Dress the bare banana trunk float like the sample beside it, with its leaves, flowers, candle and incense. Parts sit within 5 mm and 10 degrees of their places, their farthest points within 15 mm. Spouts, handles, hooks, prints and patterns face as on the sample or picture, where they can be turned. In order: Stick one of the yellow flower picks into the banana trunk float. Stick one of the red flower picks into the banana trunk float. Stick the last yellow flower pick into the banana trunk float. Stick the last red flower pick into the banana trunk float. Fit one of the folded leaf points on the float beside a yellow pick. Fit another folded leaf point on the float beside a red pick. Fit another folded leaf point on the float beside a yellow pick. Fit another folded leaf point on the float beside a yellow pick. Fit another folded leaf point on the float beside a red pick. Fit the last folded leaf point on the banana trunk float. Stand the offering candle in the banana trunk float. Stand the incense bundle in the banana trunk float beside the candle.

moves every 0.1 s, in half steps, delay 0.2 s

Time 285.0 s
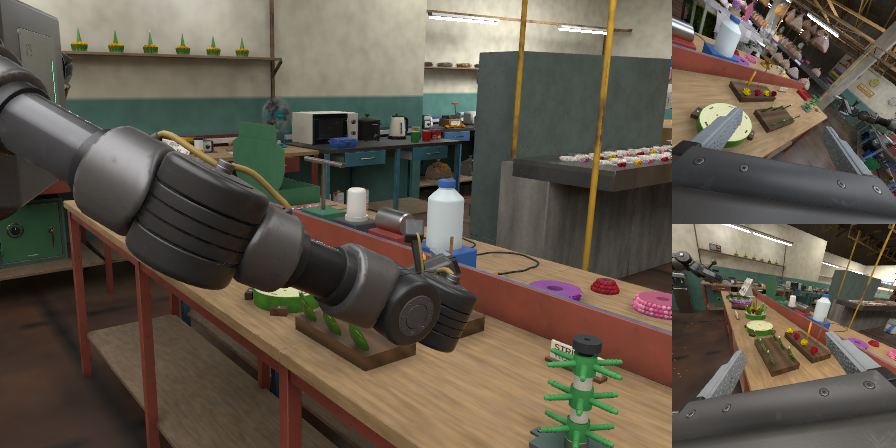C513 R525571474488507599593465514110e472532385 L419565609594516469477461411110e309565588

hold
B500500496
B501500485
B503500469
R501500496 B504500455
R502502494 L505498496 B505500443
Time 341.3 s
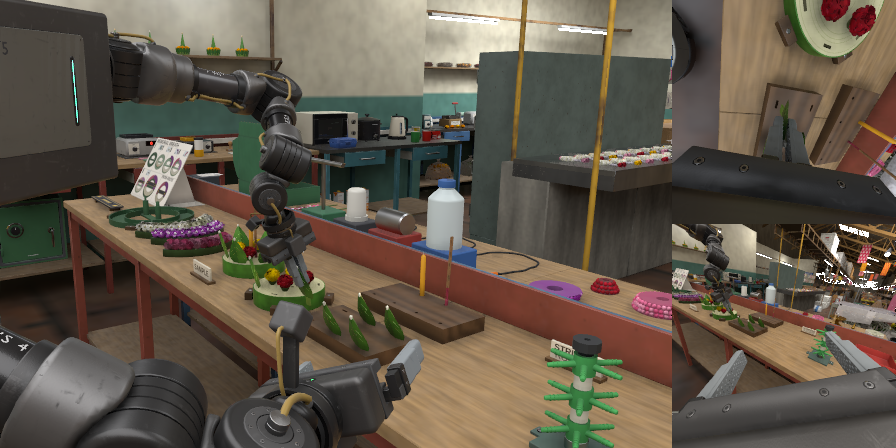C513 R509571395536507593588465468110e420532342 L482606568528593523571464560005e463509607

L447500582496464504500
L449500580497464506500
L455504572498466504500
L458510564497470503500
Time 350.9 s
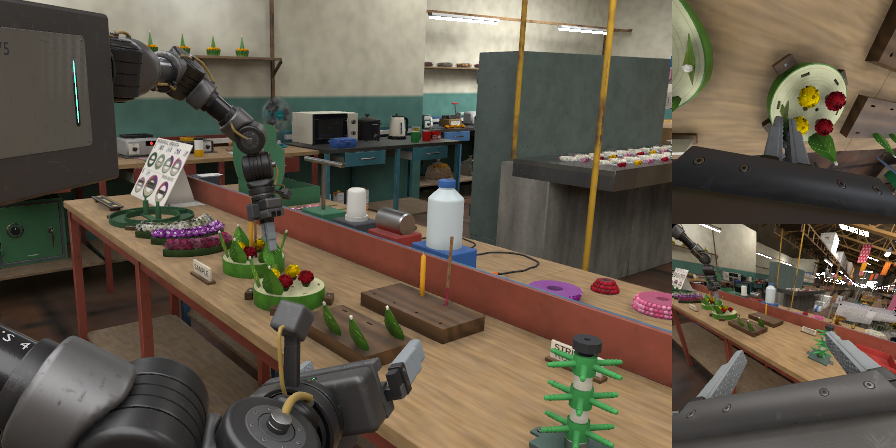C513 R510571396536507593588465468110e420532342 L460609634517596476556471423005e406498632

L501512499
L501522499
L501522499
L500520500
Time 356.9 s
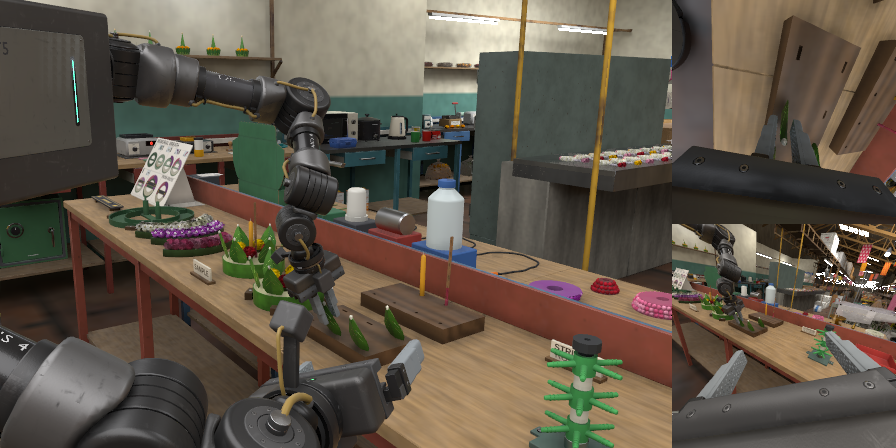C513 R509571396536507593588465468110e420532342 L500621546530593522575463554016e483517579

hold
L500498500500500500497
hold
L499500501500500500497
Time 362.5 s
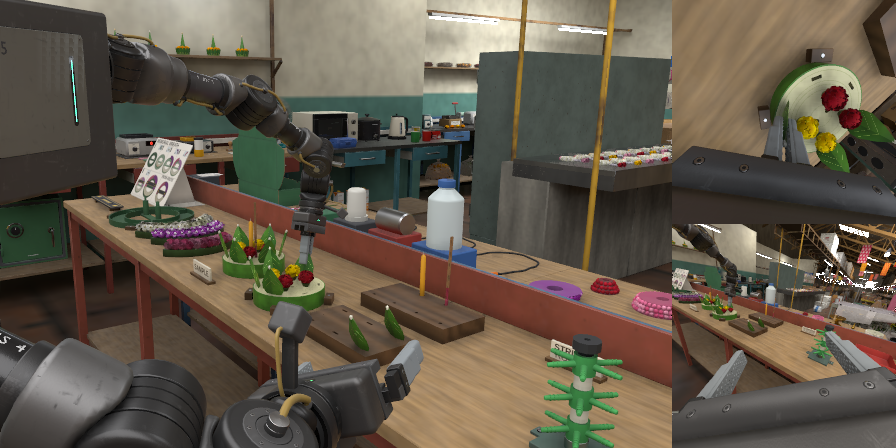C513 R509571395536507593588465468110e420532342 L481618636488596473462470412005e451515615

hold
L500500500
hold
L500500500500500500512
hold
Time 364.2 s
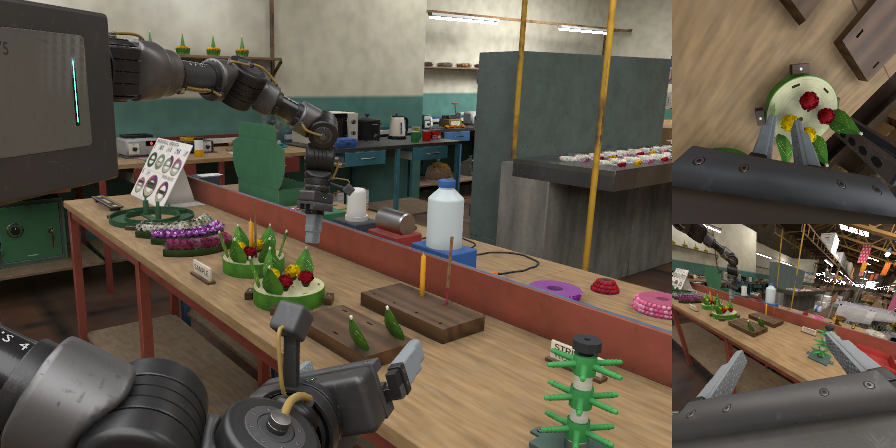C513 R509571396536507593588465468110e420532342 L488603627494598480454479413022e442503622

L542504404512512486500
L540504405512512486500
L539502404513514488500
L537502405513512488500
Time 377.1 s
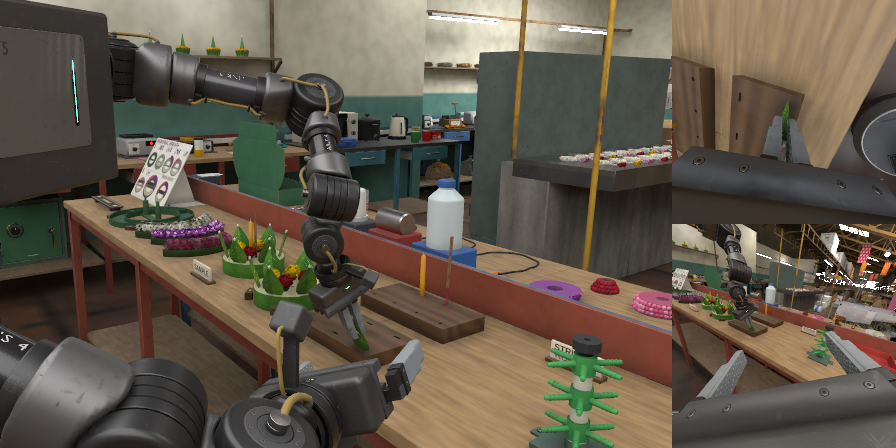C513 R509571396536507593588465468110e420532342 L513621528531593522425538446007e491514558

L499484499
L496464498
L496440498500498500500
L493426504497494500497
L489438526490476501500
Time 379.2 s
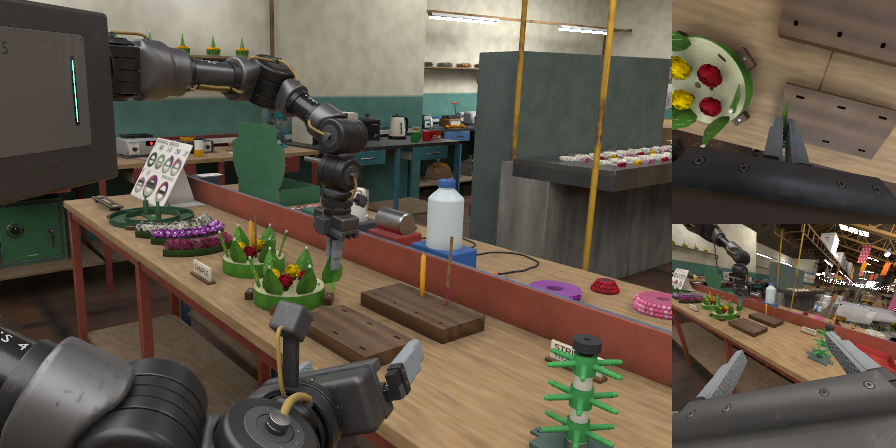C513 R509571396536507593588465468110e420532342 L499604586492600506568509427005e461502609

L484498577504438513500
L486498576505438514500
L485500574508438514500
L485502572509442513500
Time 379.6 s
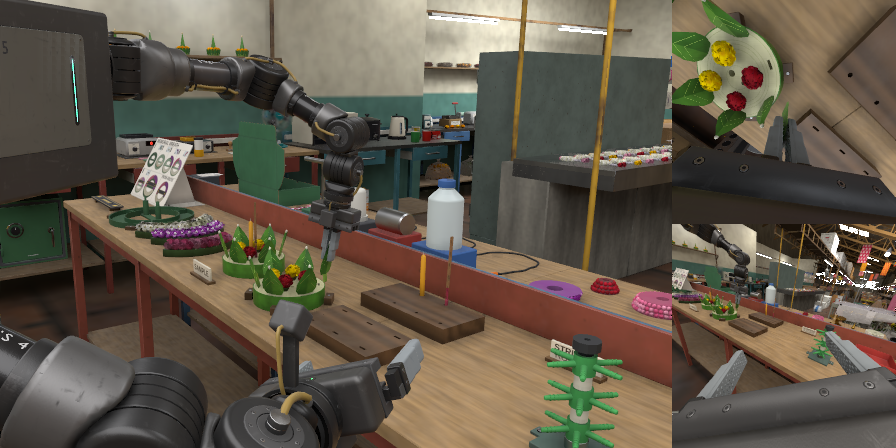C513 R509571396536507593588465468110e420532342 L496604603481598501592518466005e459504611

L486508565509448513500
L490520542505466509500
L497530517503488503500
L498522504503498500500
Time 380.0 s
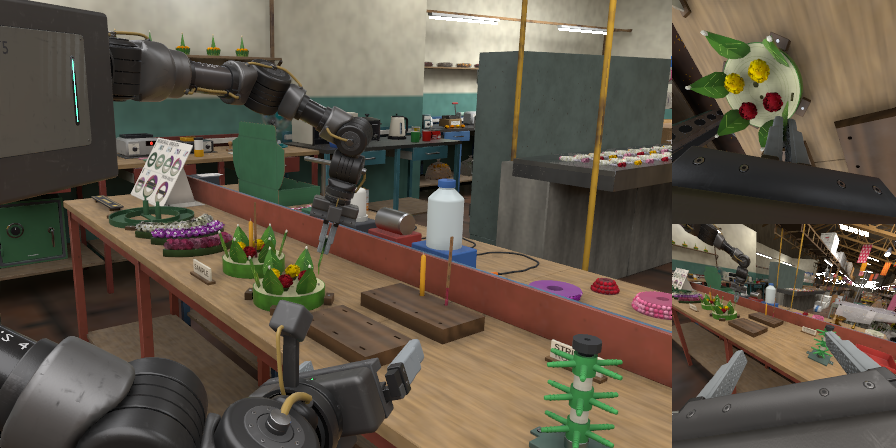C513 R509571396536507593588465468110e420532342 L493606618472596497596528508005e462508608

hold
hold
hold
L504510502
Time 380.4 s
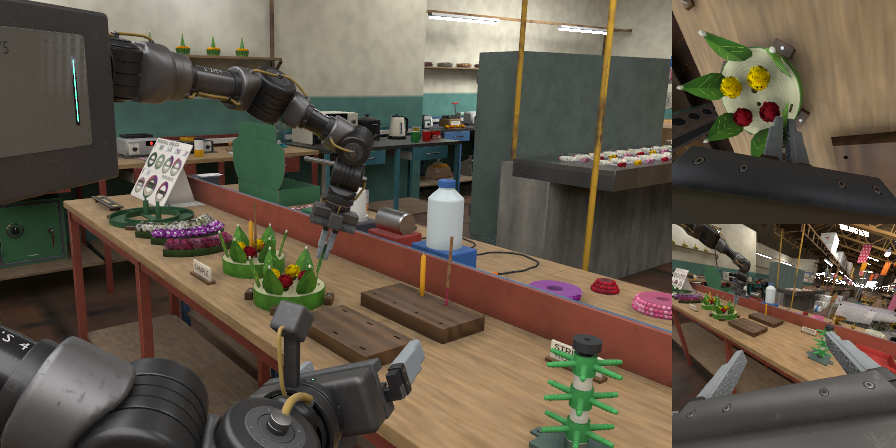C513 R509571396536507593588465468110e420532342 L492609619471596497595529511005e462510607

L508520503
L504522502
L503520500500500500500
L500522500
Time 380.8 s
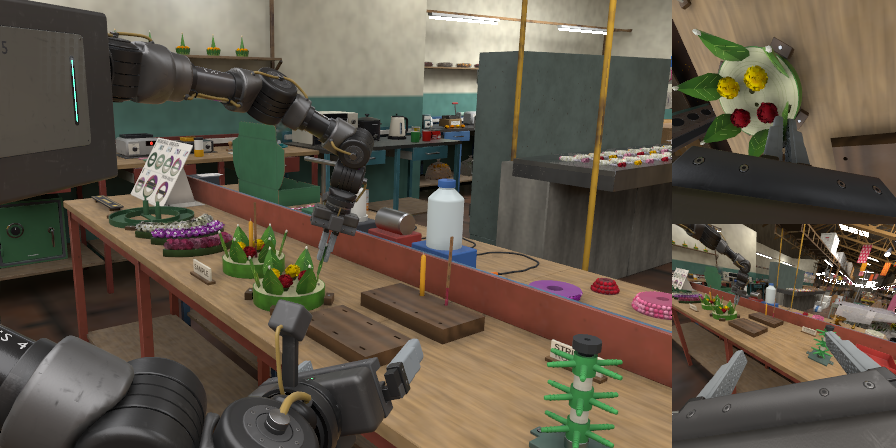C513 R509571396536507593588465468110e420532342 L493612619471596497595529510005e464512605

L499526501
L499532499
L500532500
L500522500
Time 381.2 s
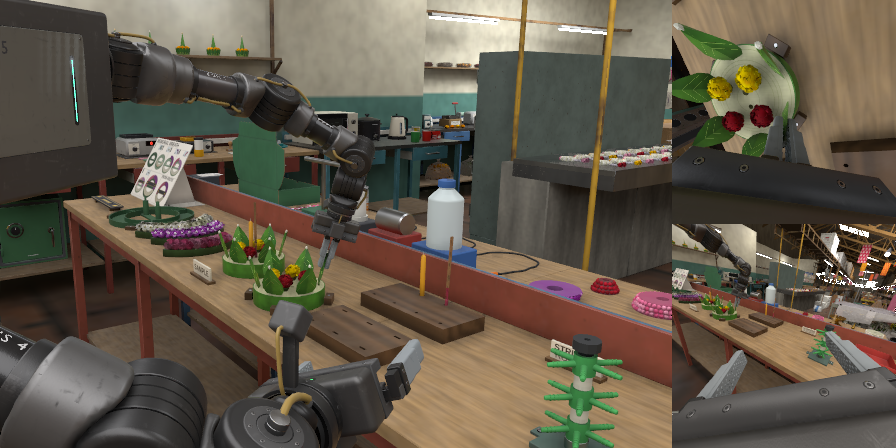C513 R509571395536507593588465468110e420532342 L493617619471596497595529510005e466516602

L500512500
L500506500
L500500500
L500498500
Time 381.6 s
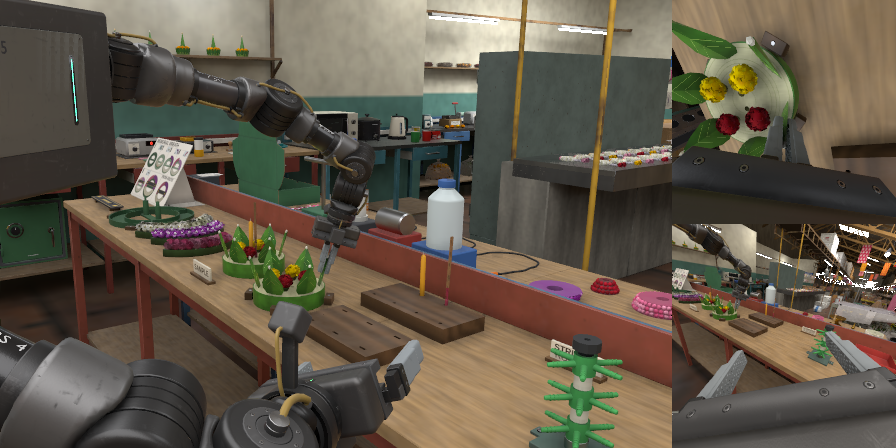C513 R509571395536507593588465468110e420532342 L493619619471596497595529510006e467517601

hold
hold
hold
hold
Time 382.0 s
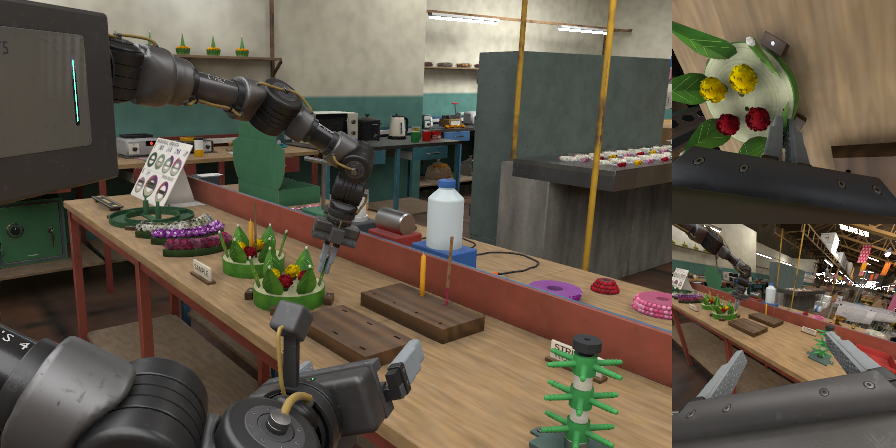C513 R509571396536507593588465468110e420532342 L493618619471596497595529510005e466517602

L500498500500500500511
hold
hold
hold
L500498500
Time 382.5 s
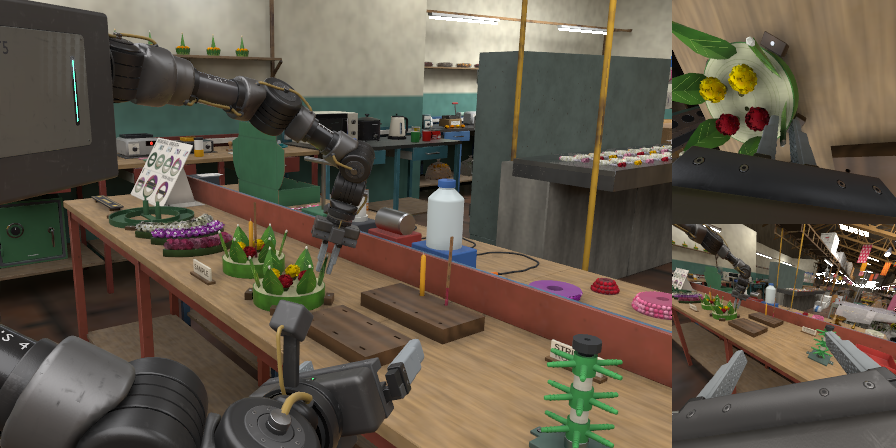C513 R509571396536507593588465468110e420532342 L493618619471596497595529510016e466516602

L504484502
L510464502
L520438501500498500500
L530422500501492499517
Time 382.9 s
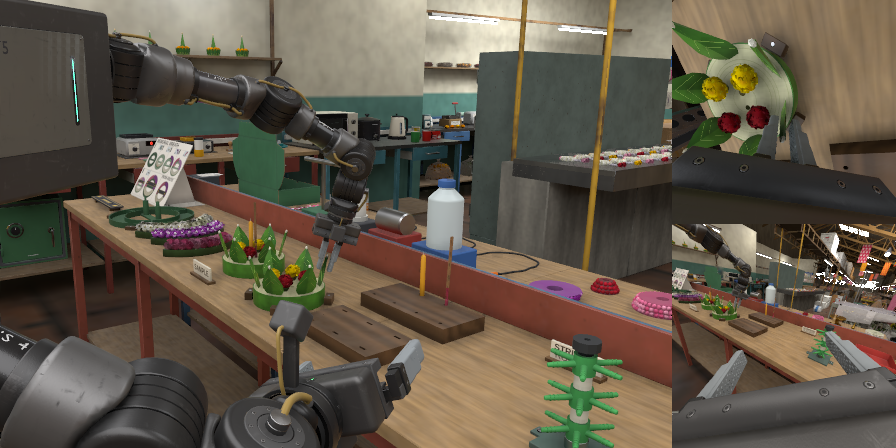C513 R509571396536507593588465468110e420532342 L495614619471596497595529510016e466514603

L546436493509474492500
L556466486518454484500e498472507
L562486481519444479500
L562496481516440479500
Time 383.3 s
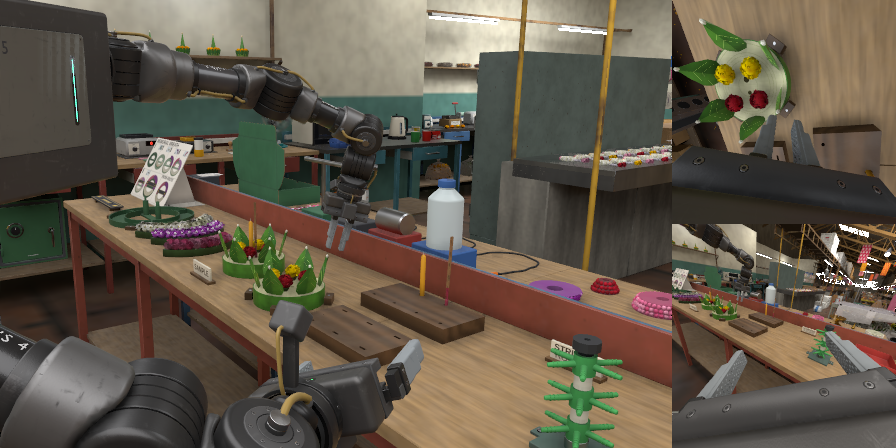C513 R509571396536507593588465468110e420532342 L504602618478598499593521530033e467507603

L559498484515440478500
L560496482512440475500
L559496481509440475500
L559496481507440475500
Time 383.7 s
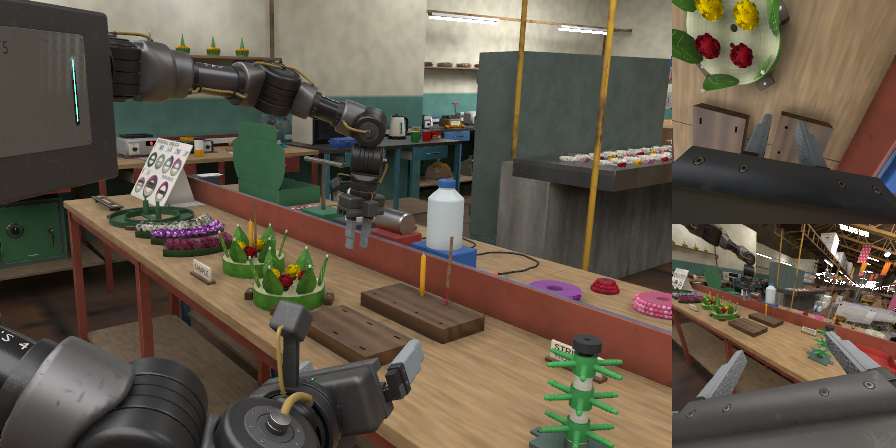C513 R509571396536507593588465468110e420532342 L517601614495600504572501570033e466507604

L562496481502440473500
L562496481501440472500
L562496481500440473500
L559494481497440473500
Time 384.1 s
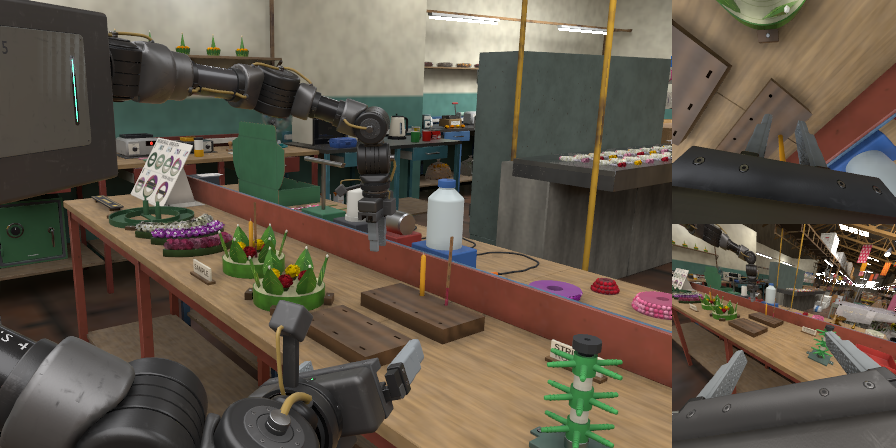C513 R509571396536507593588465468110e420532342 L531600610511599508533488594033e466508604

L560494480494440470500
L560494480491442470500
L557494482490446471500e509510489
L552496485490452474500e505508490
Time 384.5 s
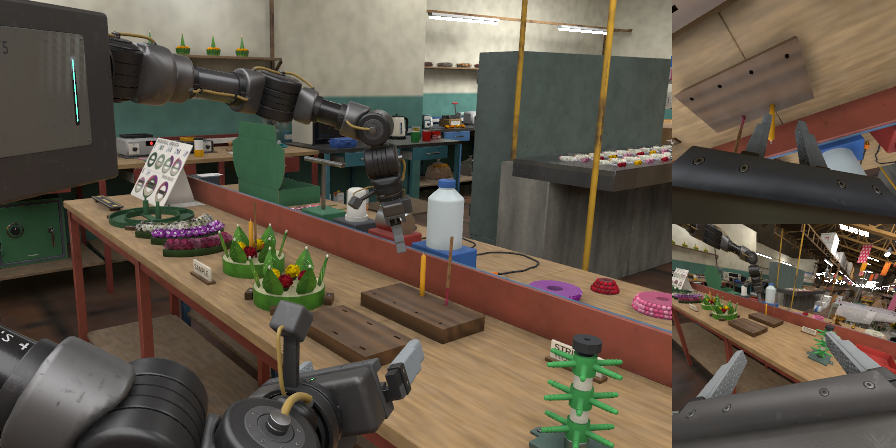C513 R509571396536507593588465468110e420532342 L544599606527595513486490599033e468512602

L539510492492468480500e509514489
L523522498496484490500
L510518502499494496500
hold
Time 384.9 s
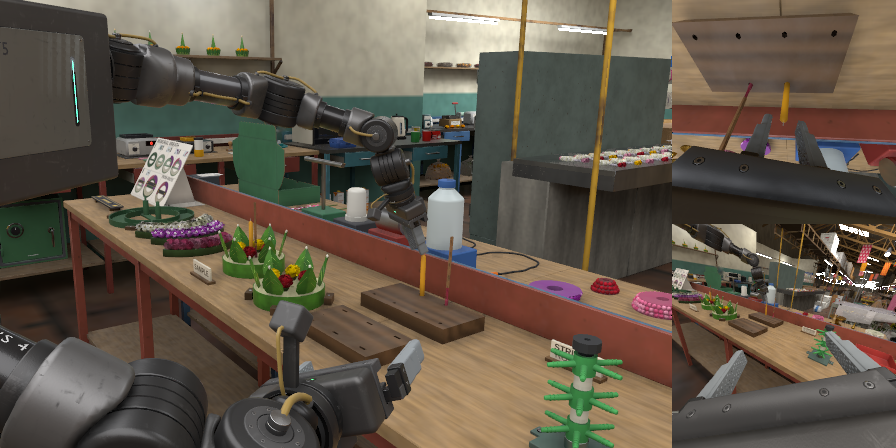C513 R509571396536507593588465468110e420532342 L552601604537592516461499592033e470514599

hold
hold
hold
L504512502
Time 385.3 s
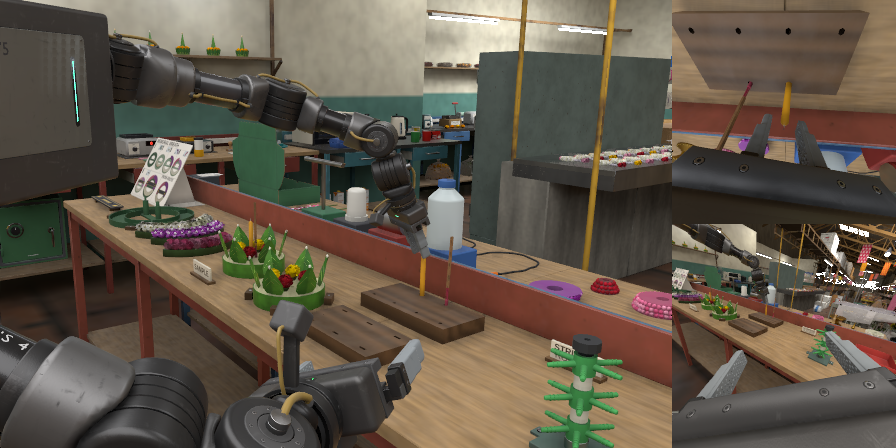C513 R509571396536507593588465468110e420532342 L553602604537591516460500592033e470515598

L507524505
L510538505499500501500
L511544506499500501496
L510542505
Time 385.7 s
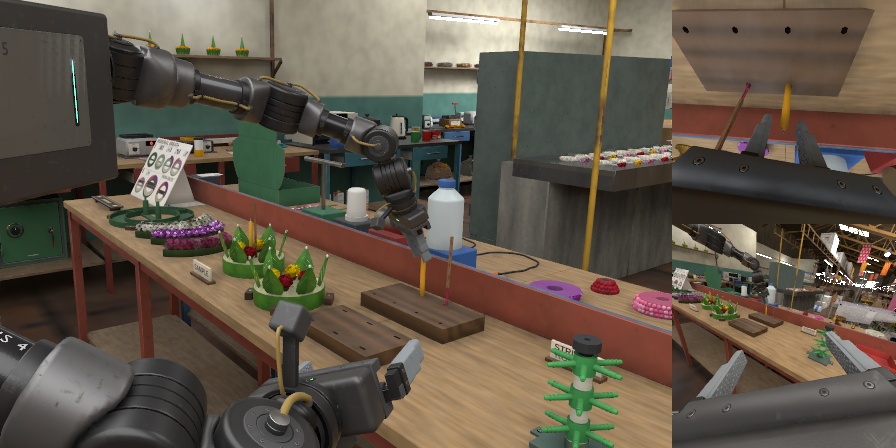C513 R509571396536507593588465468110e420532342 L554607605537592516460500592033e472518595

L508530503
L504516502500500500496
hold
L497500500501500501496
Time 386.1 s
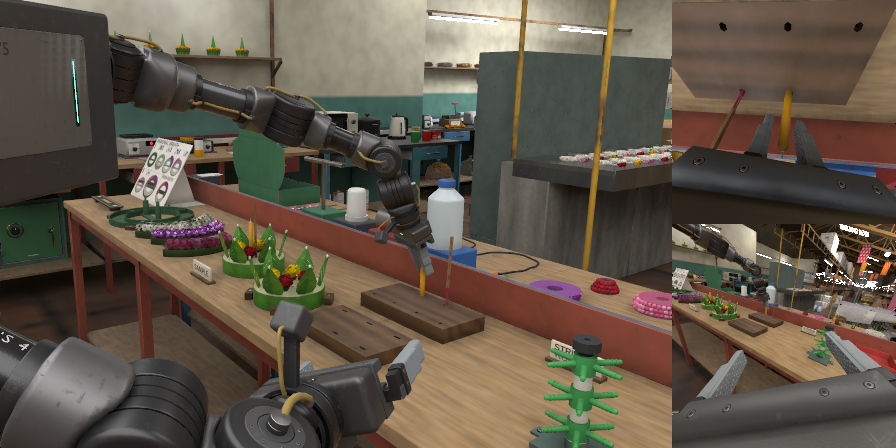C513 R510571396536507593588465468110e420532342 L556613605536592515461500592025e475523589

hold
L500498500500500500496
hold
L500500500500500500496
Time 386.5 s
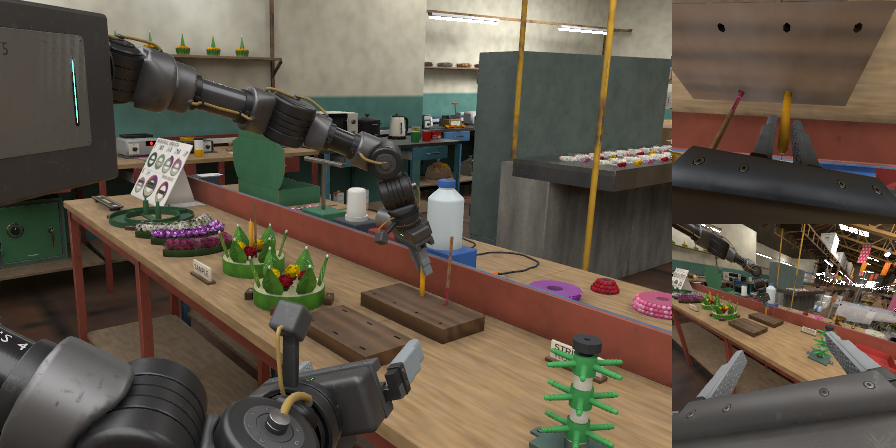C513 R509571396536507593588465468110e420532342 L556613605536592516461500592017e475523589

L500500500
L500500500500500500496
hold
L500500500500500500497
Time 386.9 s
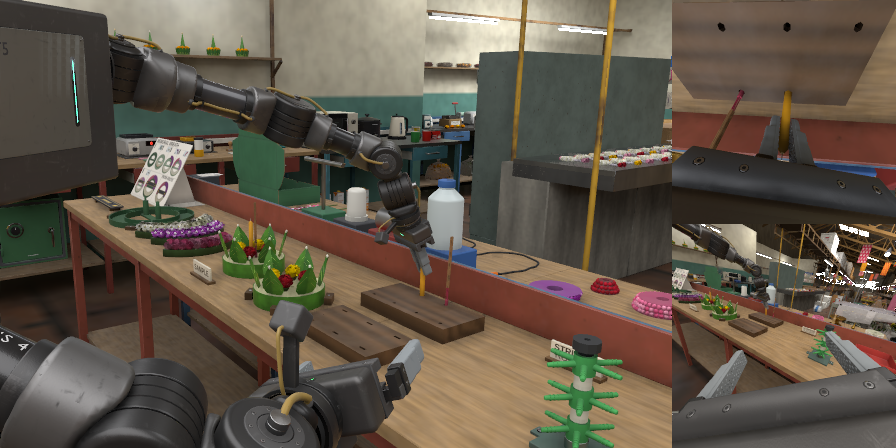C513 R509571396536507593588465468110e420532342 L556613605536592516461500592011e475523589

L499496501
L499484501
L500468500
L500446497
L497428500
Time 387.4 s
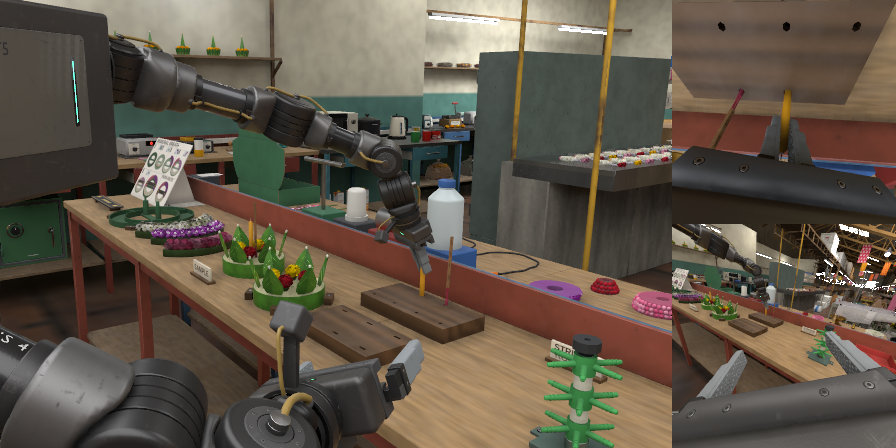C513 R509571396536507593588465468110e420532342 L556611606536592516461500592011e475521591

L490420501
L477422505
L454432510e454458559
L430450513e438462568
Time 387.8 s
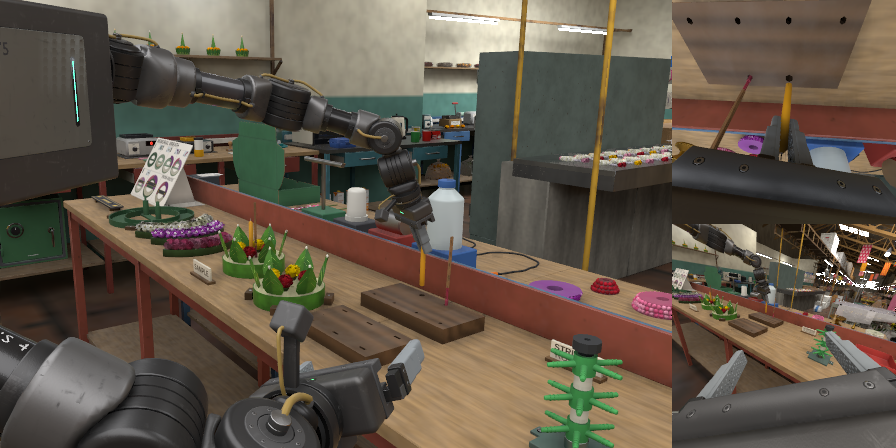C513 R509571396536507593588465468110e420532342 L554596605536592516461500592011e470512599

L412474517
L399492518
L396500517
L396502517
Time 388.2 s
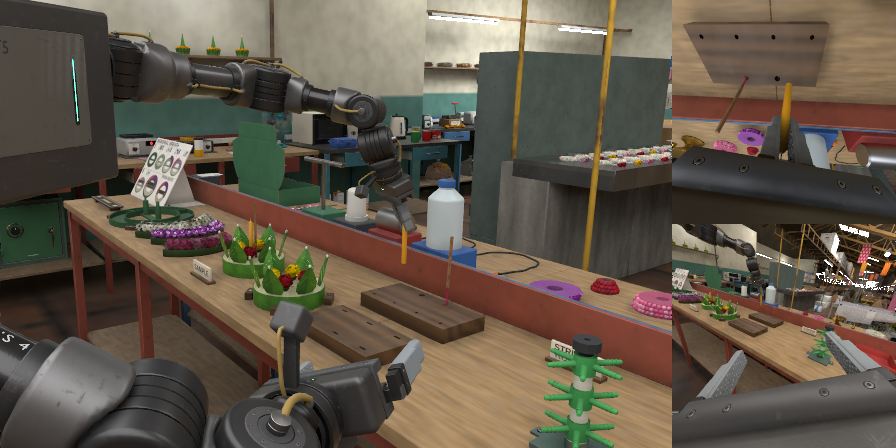C513 R509571396536507593588465468110e420532342 L539587608536592516461499592011e454505614

L398502516
L396502517
L396502517
L397502519
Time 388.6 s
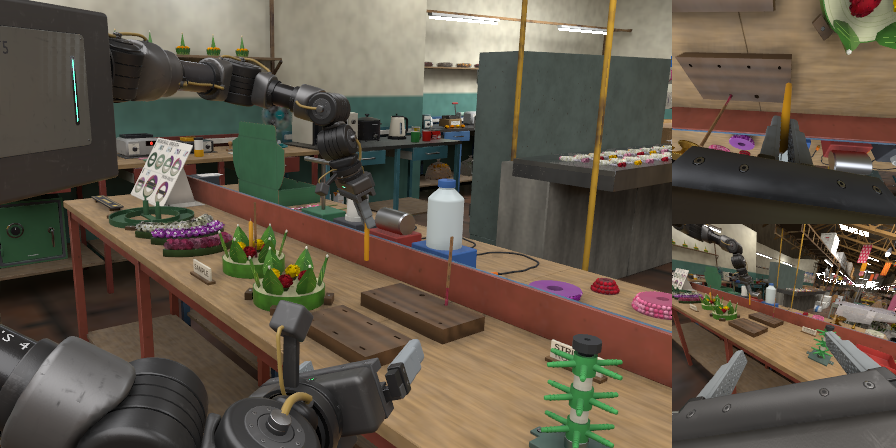C513 R509571396536507593588465468110e420532342 L516587612536592516461499592011e436501625

L397500519e410472526
L399500518e410474521
L400502516e410474515
L403508516
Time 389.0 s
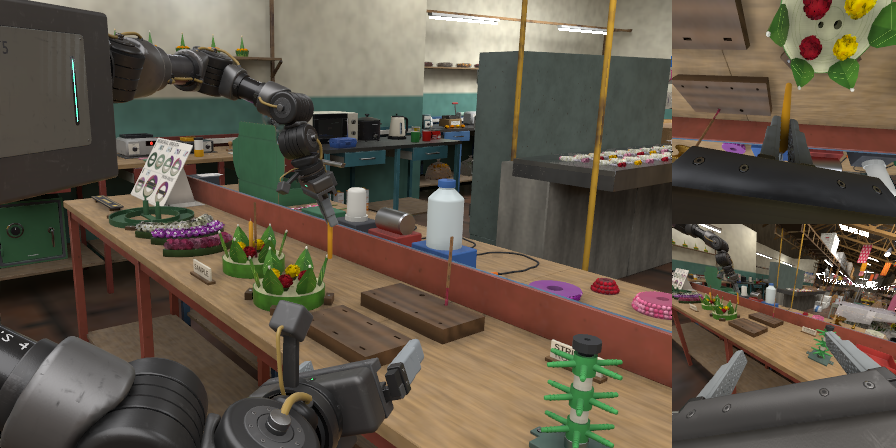C513 R509571396536507593588465468110e420532342 L494587616536592516461500592011e417495630

L417530514
L439550510
L469550507
L490538504
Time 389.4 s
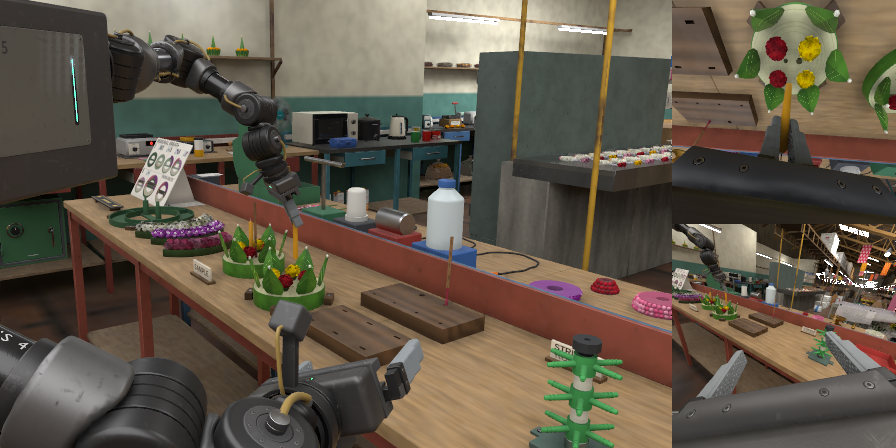C513 R509571396536507593588465468110e420532342 L475591619536592516461500592011e404491632

L500522500
hold
L499498499
hold
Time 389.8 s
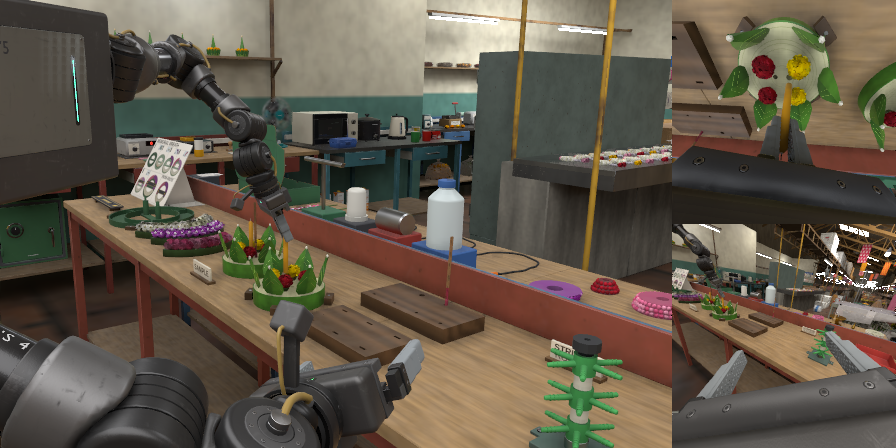C513 R510571396536507593588465468110e420532342 L472598620536592516461500592011e406492632

hold
hold
L501500501
L501500501
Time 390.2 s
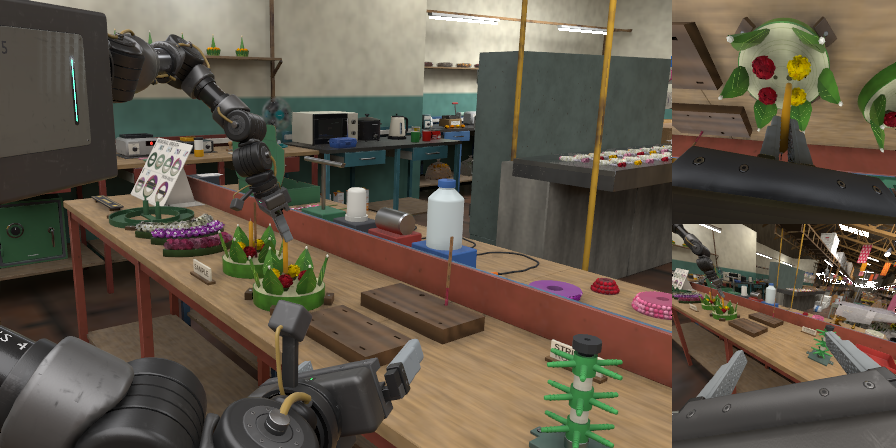C513 R509571396536507593588465468110e420532342 L472598620536592516461500592011e406492632

hold
hold
L500512500499498499500
L500522500
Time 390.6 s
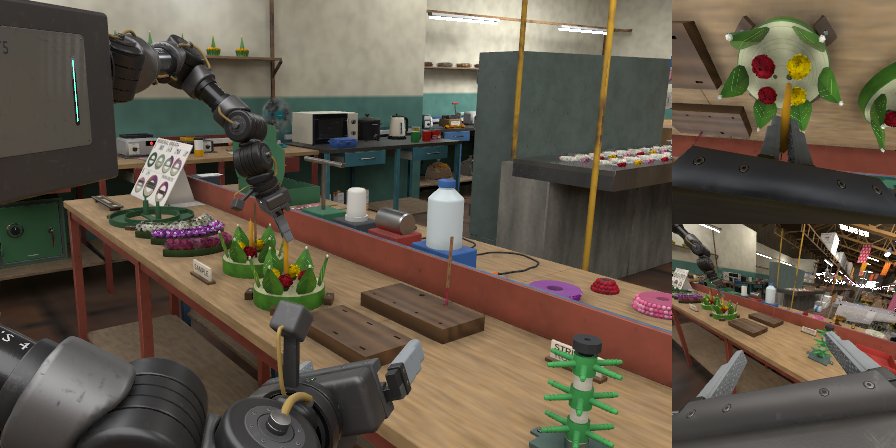C513 R509571396536507593588465468110e420532342 L472598620536592516461500592011e406492632

L499528499499500499500
L499528499
L499524501
L497518500
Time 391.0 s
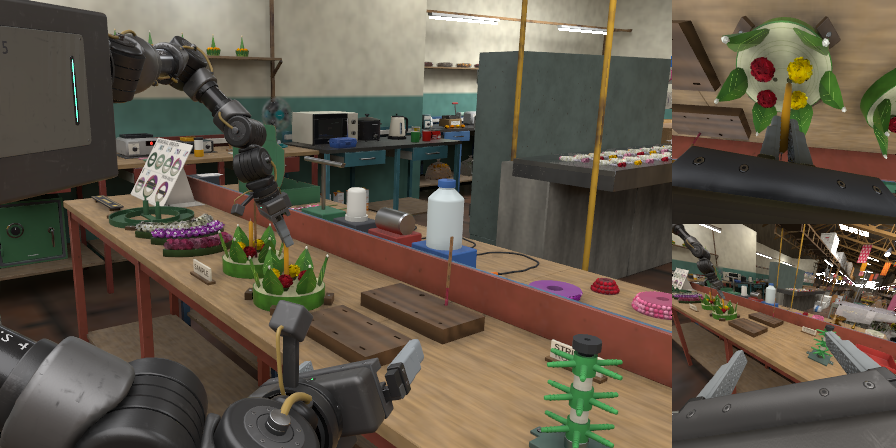C513 R509571396536507593588465468110e420532342 L472603620536592515460501592011e409493632

L499518499
L500522500
L500528500
L500534500
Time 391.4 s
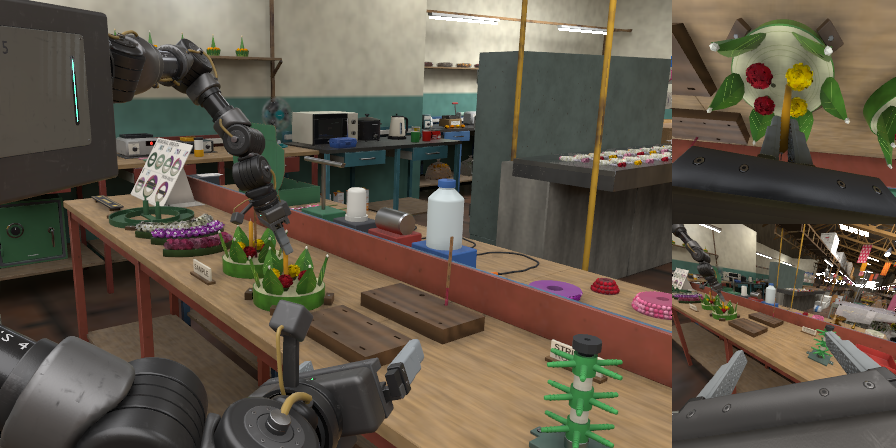C513 R509571396536507593588465468110e420532342 L472607620537592515460501592011e411495631

L500536500
L500534500
L500524500
hold
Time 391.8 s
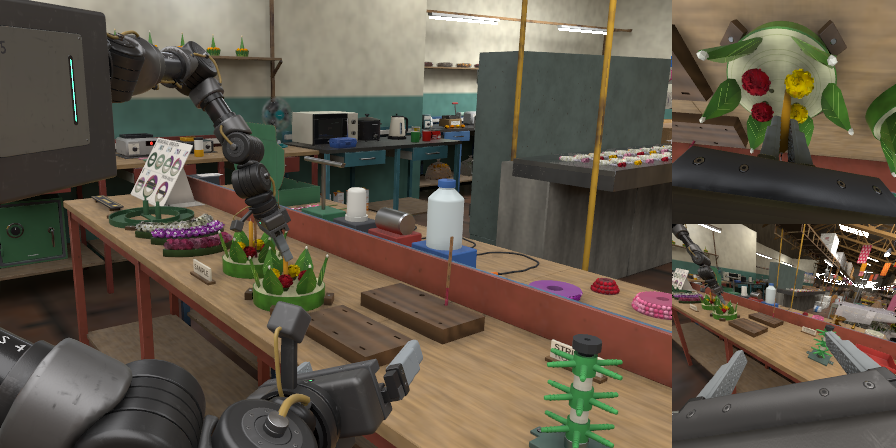C513 R509571395536507593588465468110e420532342 L472612620537591516460501592011e415497631

L500508500
L500502500
hold
hold
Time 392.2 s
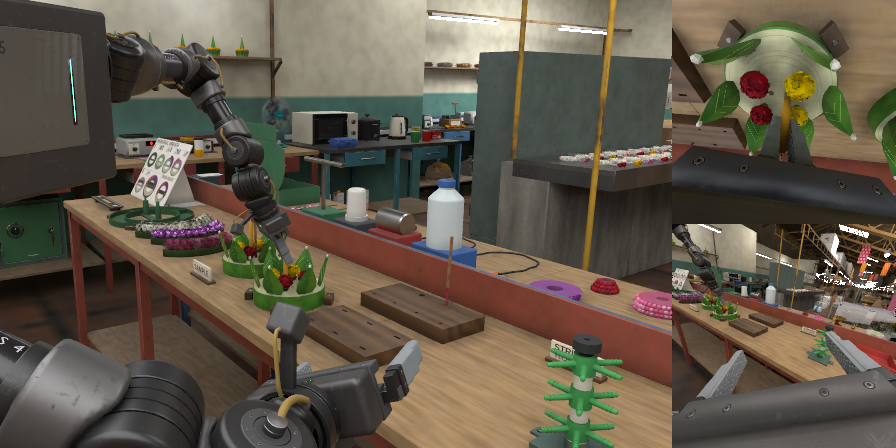C513 R509571395536507593588465468110e420532342 L472612620537591516460500592011e415497631

L499500499
hold
L499500499499500501515
hold
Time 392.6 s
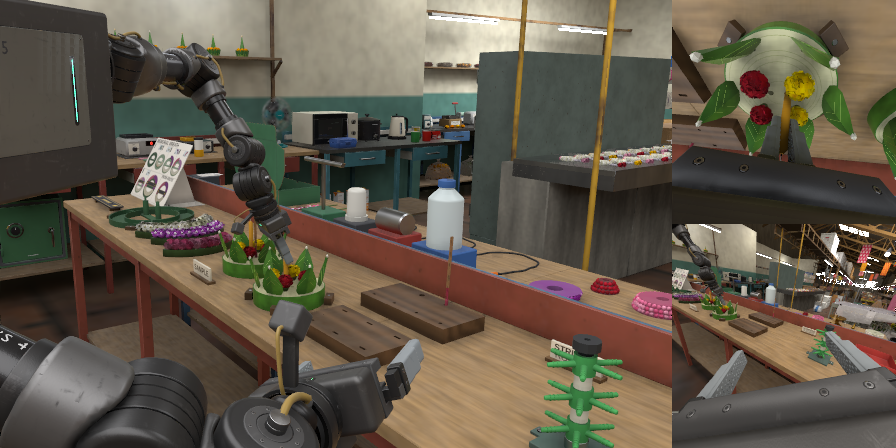C513 R509571396536507593588465468110e420532342 L472612620537592515460501592011e415497631

hold
hold
L500498500
L501486501
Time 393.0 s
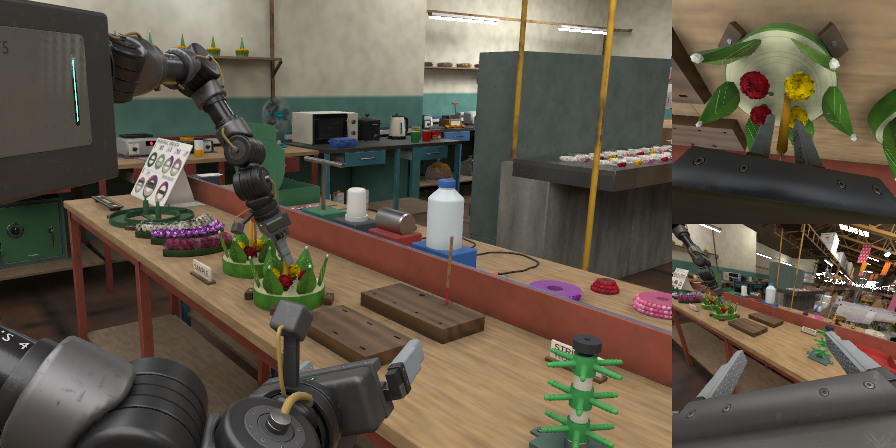C513 R509571396536507593588465468110e420532342 L472612620536592515460501592026e415496631

L501468501e469492505
L500442500
L507424496500500500508
L534428487
